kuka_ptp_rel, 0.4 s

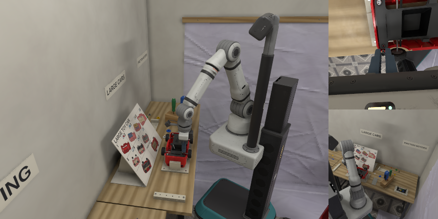R joints -74 21 119 0 40 44, 178 439 132, 0 0 -100, 50 -87 0, 8. Torso joints 482. Camera -390 1251 867, 58 -68 -45, -76 -64 -2

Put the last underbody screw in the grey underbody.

PTP_REL {A1 0.06, A2 0.55, A3 0.36, A4 -0.01, A5 -0.90, A6 -0.06}
GRIP(5.7)
